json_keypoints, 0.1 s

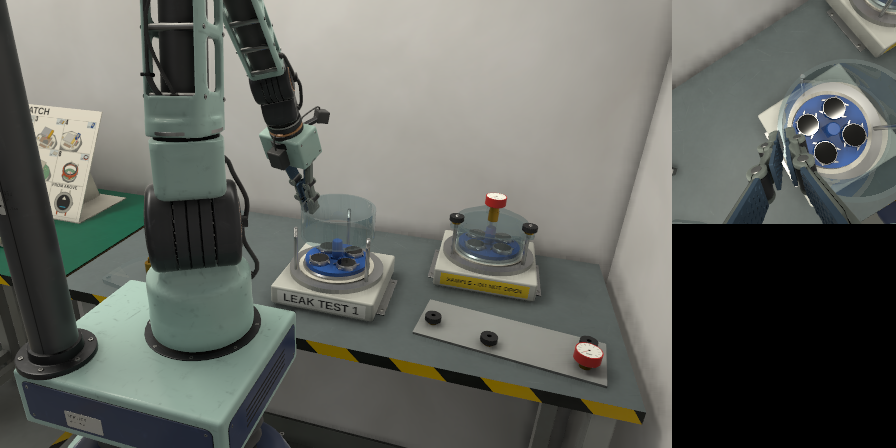R 468 6 1029, 38 -11 -92, -32 -95 -2, 5. Base. Camera -475 -323 1437, 87 25 -41, 29 -96 3
{"arm": {"points": [422.4, 18.9, 1139.2, 472.4, 18.4, 1029.4, 464.3, -5.8, 1028.8]}, "base": [0.0, 0.0, 0.000]}

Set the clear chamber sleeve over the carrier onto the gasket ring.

{"arm": {"points": [422.7, 19.7, 1107.5, 471.7, 16.1, 997.6, 465.3, -3.0, 997.2]}, "base": [-0.1, -0.1, 0.000]}
